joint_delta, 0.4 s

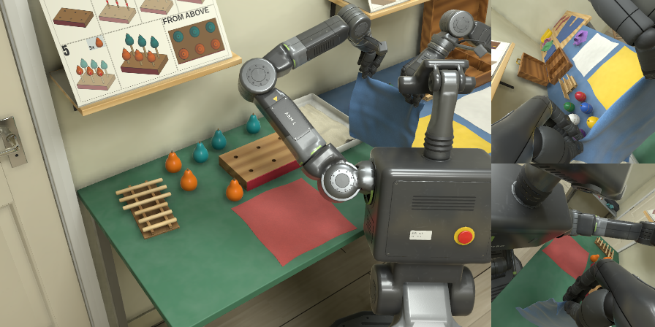R joints 135 27 -72 98 145 -84 -41, 345 -4 268, 4 3 -100, -59 81 0, 0, tips 15 43 123, 22 52 126, 6 51 125, -13 47 122, -27 49 109. L joints -28 138 85 102 114 -71 8, 493 105 268, 12 9 -99, -60 80 0, 0, tips 14 -37 124, 21 -50 125, 2 -48 125, -13 -47 122, -28 -49 110. Torso joints 109. Base. Camera -963 429 1083, 78 2 -62, 2 -100 0

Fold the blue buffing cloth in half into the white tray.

R497481497482491502498500t505532482i497478489m500490494r500500500l500500500 L497489497493502496481500t506461480i497523489m503510495r500501500l500500500 B495490500
